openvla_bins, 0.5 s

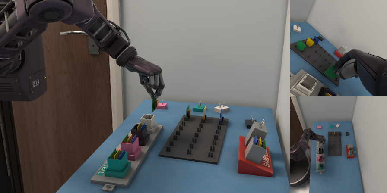R 26 -5 921, 19 95 24, 94 -10 -34, 0, tips 13 35 103, 19 43 105, 5 43 105, -9 34 50, -18 34 45. Base. Camera 400, -2 -96 -29

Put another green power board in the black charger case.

92 151 108 127 126 125 0 128 127 128 128 128 128 128 128 128 128 129 126 128 129 127 128 128 128
